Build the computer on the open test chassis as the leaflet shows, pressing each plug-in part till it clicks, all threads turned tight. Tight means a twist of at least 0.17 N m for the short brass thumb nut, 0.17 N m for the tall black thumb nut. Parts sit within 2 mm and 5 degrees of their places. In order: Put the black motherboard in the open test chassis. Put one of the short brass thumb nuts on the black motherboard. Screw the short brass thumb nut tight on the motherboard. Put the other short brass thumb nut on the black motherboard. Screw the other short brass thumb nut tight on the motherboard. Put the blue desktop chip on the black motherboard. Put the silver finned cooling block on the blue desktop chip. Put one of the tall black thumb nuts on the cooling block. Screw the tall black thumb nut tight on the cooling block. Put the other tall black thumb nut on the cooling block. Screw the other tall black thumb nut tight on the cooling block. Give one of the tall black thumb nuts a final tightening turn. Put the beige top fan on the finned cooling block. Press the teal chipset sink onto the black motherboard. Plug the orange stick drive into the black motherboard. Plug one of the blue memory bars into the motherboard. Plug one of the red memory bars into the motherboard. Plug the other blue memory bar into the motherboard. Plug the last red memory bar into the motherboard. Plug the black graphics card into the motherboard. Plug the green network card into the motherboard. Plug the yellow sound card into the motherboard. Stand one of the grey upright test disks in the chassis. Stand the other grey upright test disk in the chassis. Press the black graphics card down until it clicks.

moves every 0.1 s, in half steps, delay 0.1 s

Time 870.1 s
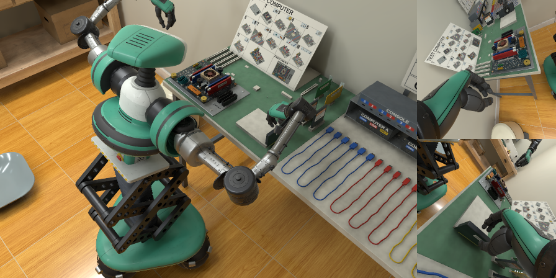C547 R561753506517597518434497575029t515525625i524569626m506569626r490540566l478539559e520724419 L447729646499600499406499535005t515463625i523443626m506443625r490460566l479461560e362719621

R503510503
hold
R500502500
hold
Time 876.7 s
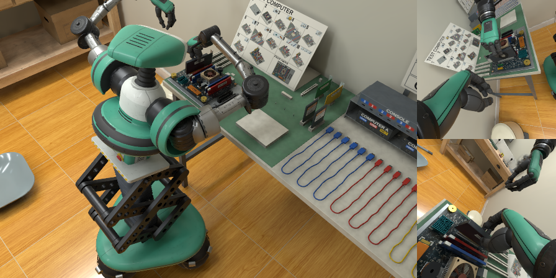C547 R482748607509598515436494577010t515534624i523559626m506559625r490542556l478542551e537713510 L447729646499600499406499535005t515463625i523443626m506443625r490460566l479461560e362719621

R500504500
R500504500
hold
R503500501
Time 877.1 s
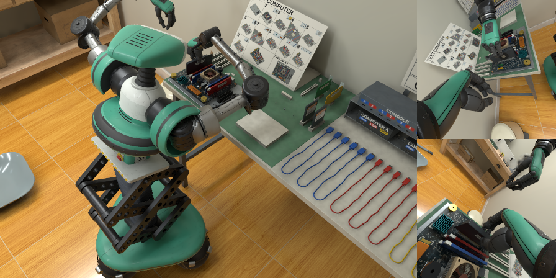C547 R482749607509598515436494577010t515534624i523559626m506559625r490542556l478542551e537714511 L447729646499600499406499535005t515463625i523443626m506443625r490460566l479461560e362719621

R503498503
R504500505
R503500503
R505500502501500497500
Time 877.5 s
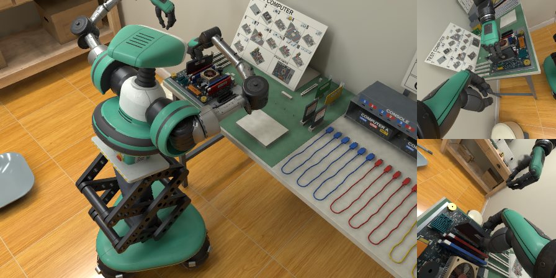C547 R483750608509598515436494577010t515534624i523559626m506559625r490542556l478542551e537714511 L447729646499600499406499535005t515463625i523443626m506443625r490460566l479461560e362719621

R503502501503500497500
R500504500503500497500
R499504498
R499506498501500497500
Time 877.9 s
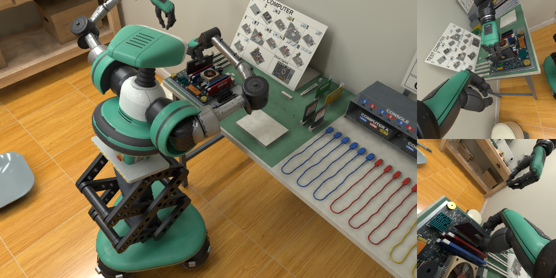C547 R483750608511598516436494576010t515534624i523559626m506559625r490542556l478542551e537714511 L447729646499600499406499535005t515463625i523443626m506443625r490460566l479461560e362719621

R499506498
hold
hold
R502508499t505533484i497480491m499484491r500501500
R502514499t505536482i496479490m499482490
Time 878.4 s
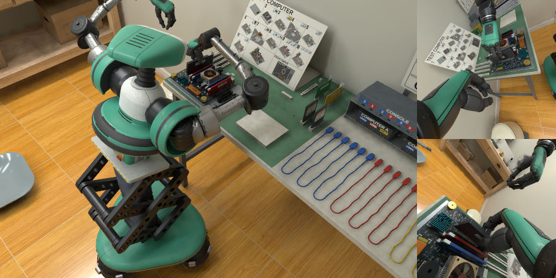C547 R483750608511598517436494576010t515534624i524559626m506559625r490542556l478542551e537714510 L447729646499600499406499535005t515463625i523443626m506443625r490460566l479461560e362719621

R500518500i495479490
R502520499t505536482
R503520501t507536482i502477490
R503522501
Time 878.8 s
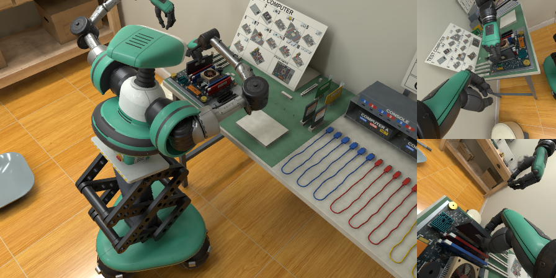C547 R483751608511598518436494576009t513535624i519559626m505559625r490543556l478542551e537714510 L447729646499600499406499535005t515463625i523443626m506443625r490460566l479461560e362719621

R502524499
Rt505537481i495479490
R504522499
R504522500
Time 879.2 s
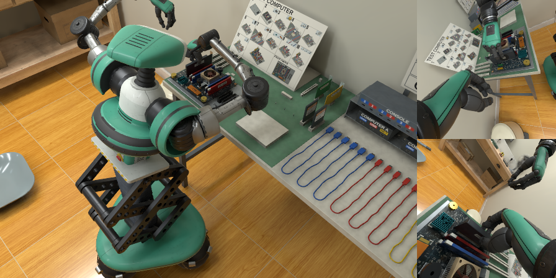C547 R482751608512598518436494577009t516534624i527558626m506559625r490543556l478542551e537715510 L447729646499600499406499535005t515463625i523443626m506443625r490460566l479461560e362719621

R504524500
R504526500
hold
hold
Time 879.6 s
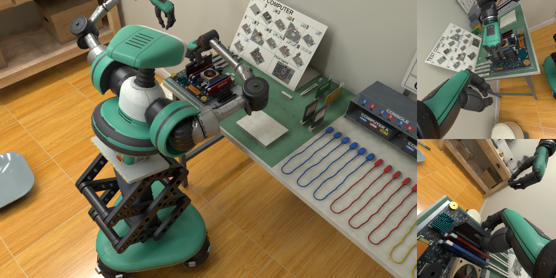C547 R482752608512598518436493577009t516534624i528558626m506559625r490543556l478542551e537715510 L447729646499600499406499535005t515463625i523443626m506443625r490460566l479461560e362719621

R504520500t502520493i495490497m499490496
R504514500t500499500i500499500m500499500
Ri501501500m500501500
R504512500t500498500i501501499m500501500
Rt500499500i500502500m500502500
Rt500498500i500502500m500502500
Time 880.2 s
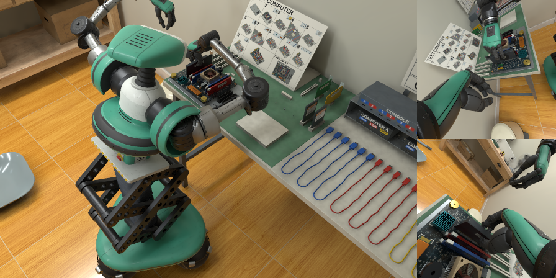C547 R483753608512598517436494576014t516532624i528561626m506561625r490543556l478542551e537715510 L448730646499600499406499535005t515463625i523443626m506443625r490460566l479461560e362719621

R500496500t500495500i499507500m500506500r500498503l500499503
R500494500t500496500i497506499r500497504
R500490500t499498500i497503499r500498506l501498506
R499484498i497500500m500499500l500499504
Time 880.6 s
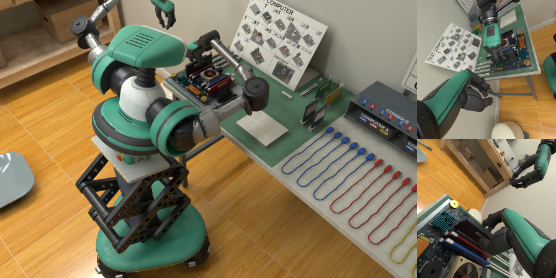C547 R483752608512598517436495576024t516528624i526567625m506567625r490541559l478541553e537715510 L447729646499600499406499535005t515463625i523443626m506443625r490460566l479461560e362719621

R497472499m500499500l500500503
R498460501r500500502l500500502
R500456500r500500502
R500456500r500500502
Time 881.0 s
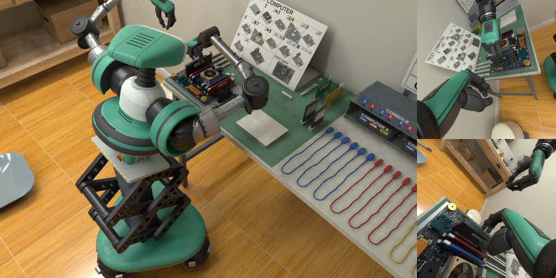C547 R483745608512598517436495576024t515528624i524566626m506566625r490540564l478540558e536712511 L447729646499600499406499535005t515463625i523443626m506443625r490460566l479461560e362719621

R500466500499500503500r500500502l501500501
R500478500
Rl501500501
R500498500
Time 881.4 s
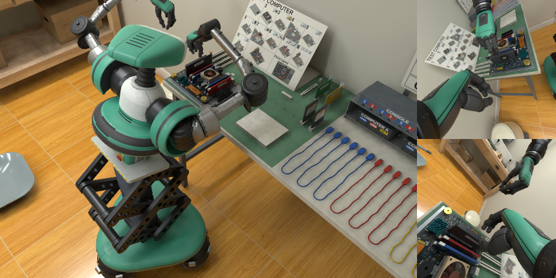C547 R483740608510598516436494576024t515528624i524566626m506566625r490540566l479540559e536711511 L447729646499600499406499535005t515463625i523443626m506443625r490460566l479461560e362719621

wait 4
R502500499
hold
hold
hold
B500496503
B501486513
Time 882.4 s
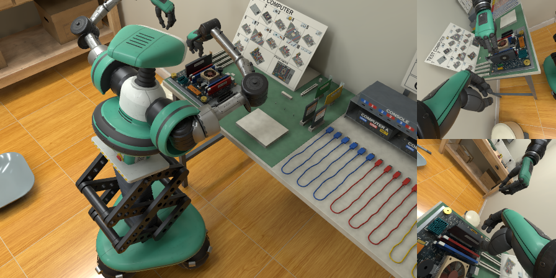C547 R483740608511598516436494576024t515528624i524566626m506566625r490540566l479540559e536711511 L447730646499600499406499535005t515463625i523443626m506443625r490460566l479461560e362719621

R501500497 B503471526
B505456538
B506446547
B506441552
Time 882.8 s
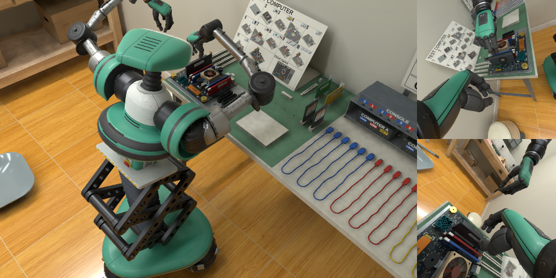C547 R485740601508598517427494568024t515528624i524566626m506566625r490540566l479540559e547711512 L445729635499600499403499523005t515463625i523443626m506443625r490460566l479461560e363719604

B506442551
B506448547
B505458538
B503471526
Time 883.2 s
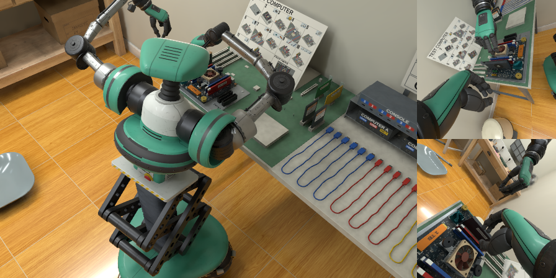C547 R487740595506598518419494559024t515528624i524566626m506566625r490540566l479540559e560711514 L444729623499600499401499511005t515463625i523443626m506443625r490460566l479461560e366719581

B501486512
L494502502500500500500
hold
hold
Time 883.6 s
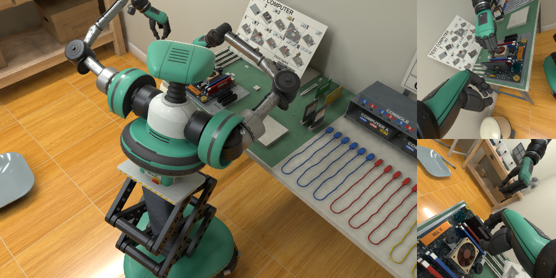C547 R487740595506598518419494558024t515528624i524566626m506566625r490540566l479540559e562711514 L443730623499600499401499510005t515463625i523443626m506443625r490460566l479461560e367719577

hold
hold
hold
hold
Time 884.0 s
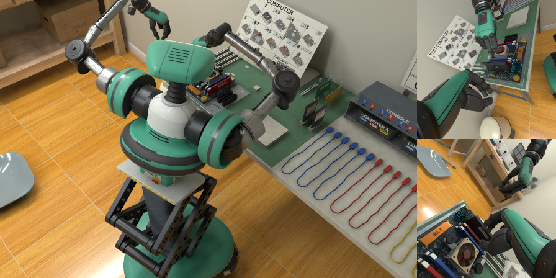C547 R487740594506598518419494558024t515528624i524566626m506566625r490540566l479540559e563711514 L443729622499600499401499510005t515463625i523443626m506443625r490460566l479461560e367719577

R500490500t500502500i500496500m500498500 L500490500
R502478499t500504499i500497499 L501478502
R513466495t501516496i499492498m500493498r500500498l500500499 L505468513500504500500
R529462491502502499500t500501500i500499500m500499500r500500501l500499500 L508468531500510500500
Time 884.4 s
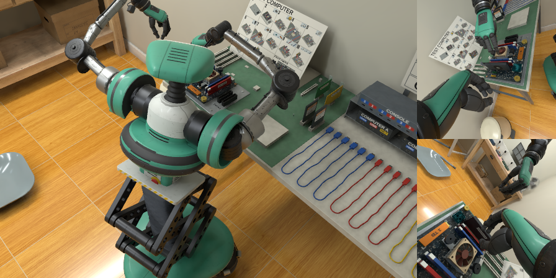C547 R488736594506598518419494558015t515533623i524562625m506563625r490540565l479540559e562710514 L443726624499600499401499511005t515463625i523443626m506443625r490460566l479461560e368716578

R563474487502504499500t501510497i499494498m500495498r500500499l500500499 L514488559500520500500
R595494481501506497500t499494502i500502501m500501501r500500501l500500501e548510446 L518512581500526500500
R617506475501506497500t500504499i500498499m500497499r500500499l501500500e553514435 L521524584500526500500
R622508473503506497500t501511496i499494498m499494497r500500497l500500498 L518520570502522499500
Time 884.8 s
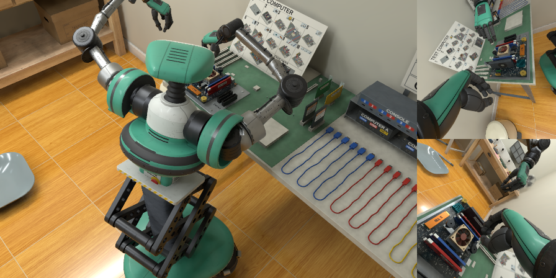C547 R505734591508598520421494561010t515536623i523560625m506561624r490540565l479539559e571711504 L447726638499600498404499527005t515463625i523443626m506443625r490460566l479461560e380706585

R622506473503506497500t500495502i501502501m500502501r500500501l500500501 L511512547502516499500
R622506471502506495500i501505502l500500501 L505508530502510499500
R620506472502506495500r500500502e532516432
R622506473503508497500t500496501e527514434
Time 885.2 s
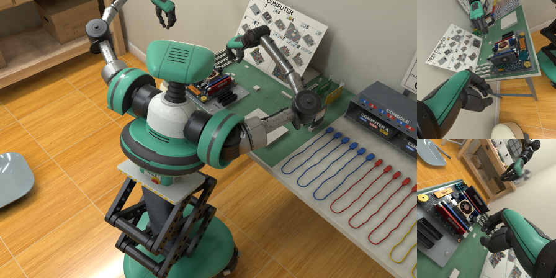C547 R531735585511597522423495564015t515532625i524562625m506562625r490540566l479539559e579716490 L448728646500600499406500535005t515463625i523443626m506443625r490460566l479461560e388703589

R622506473503508497500t500499500e522516438 L500498500
R622506473500506496500e517516442
R622508473500506496500e512514453
R621506474503508497500e510512452
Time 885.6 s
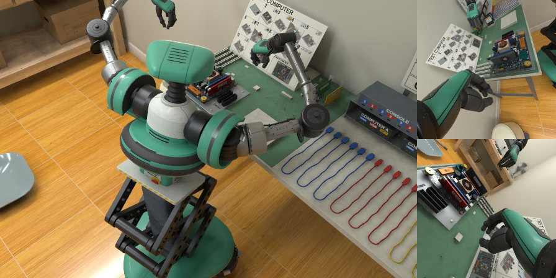C547 R559737579515596523427495568016t515531625i524562626m506562625r490540566l479539559e583719477 L448728646500600499406500534005t515463625i523443626m506443625r490460566l479461560e388703589

R622506473503508497500e507510457
R622506473502506495500
R622508473500506496500
R621506474500508496500
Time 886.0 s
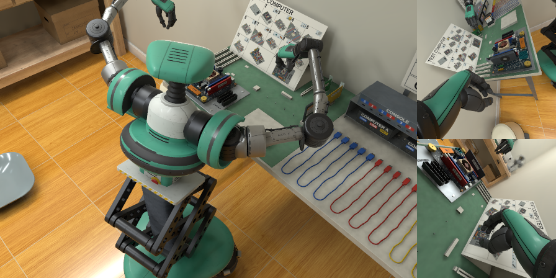C547 R581738575518595524429495571016t515531625i524562626m506562625r490540566l479539559e584722470 L448728646499600500406500534005t515463625i523443626m506443625r490460566l479461560e388704589

R621506474503508497500
R621508474503506497500e500496494
R614506474502506495500e499494503
R600508477502506495500
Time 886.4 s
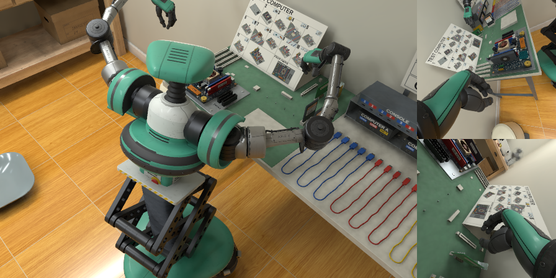C547 R609740569521594525433495574016t515531625i524562626m506562625r490540566l479539559e584722469 L449728646499600500406500534005t515463625i523443626m506443625r490460566l479461560e388704589

R569524485
R540540492
R516536498499502498500
R504526500
